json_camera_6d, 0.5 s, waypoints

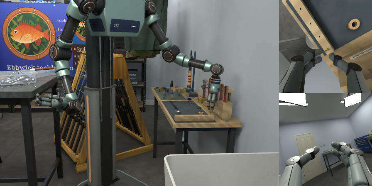R -442 19 1101, -34 -26 -90, -93 20 30, 31, tips 0 -25 145, 12 23 147, -12 23 147. L 449 88 1495, -12 99 10, 54 -3 84, 17, tips 0 18 145, 12 -16 146, -12 -16 146. Base. Camera 496, 1 -97 -22
{"right": {"position": [-0.442, 0.019, 1.101], "rotation": [-0.102, -0.944, 0.315, -0.934, 0.200, 0.296], "gripper": 0.031, "thumb": [0.000, -0.025, 0.145], "index": [0.012, 0.023, 0.147], "middle": [-0.012, 0.023, 0.147]}, "left": {"position": [0.449, 0.088, 1.495], "rotation": [-0.833, -0.154, 0.531, 0.541, -0.025, 0.841], "gripper": 0.017, "thumb": [0.000, 0.018, 0.145], "index": [0.012, -0.016, 0.146], "middle": [-0.012, -0.016, 0.146]}, "base": [0.000, 0.000, 0.000]}

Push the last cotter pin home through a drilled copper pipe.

{"right": {"position": [-0.442, 0.019, 1.101], "rotation": [-0.103, -0.943, 0.316, -0.934, 0.201, 0.296], "gripper": 0.031, "thumb": [0.000, -0.025, 0.145], "index": [0.012, 0.024, 0.147], "middle": [-0.012, 0.023, 0.147]}, "left": {"position": [0.449, 0.111, 1.501], "rotation": [-0.833, -0.154, 0.531, 0.540, -0.026, 0.841], "gripper": 0.016, "thumb": [0.000, 0.018, 0.145], "index": [0.012, -0.016, 0.146], "middle": [-0.012, -0.016, 0.146]}, "base": [0.000, 0.000, 0.000]}
